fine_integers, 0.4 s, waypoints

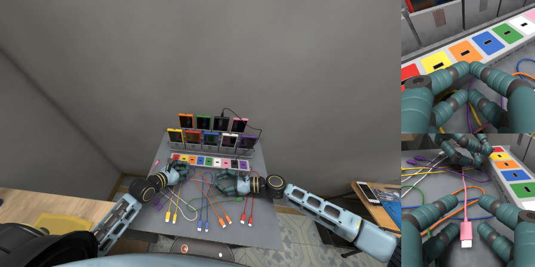R 374 -38 41, 12 93 -34, 99 -12 0, 21, tips 19 -18 131, 19 19 131, -19 18 131, -19 -18 131. L 422 122 42, 72 -46 -52, -54 -84 0, 0, tips 19 8 130, 19 -5 131, -19 -7 131, -19 6 131. Base. Camera 130 10 621, 66 8 -74, 13 -99 0
37427,-3812,4095,-15644,-13877,-11025,2058,1858,-1823,13120,1857,1855,13129,-1857,1842,13129,-1857,-1837,13085,42238,12221,4216,24168,-7088,13653,0,1857,752,13047,1857,-536,13078,-1857,-666,13060,-1857,613,13076,0,0,0

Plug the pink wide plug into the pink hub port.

37409,-3776,4117,-15644,-13875,-11023,2058,1858,-1825,13118,1857,1856,13124,-1857,1851,13125,-1857,-1913,13099,42437,12246,3216,24081,-7276,13593,0,1857,-1748,11447,1857,3064,10178,-1857,2934,10254,-1857,-2989,10174,-34,11,1
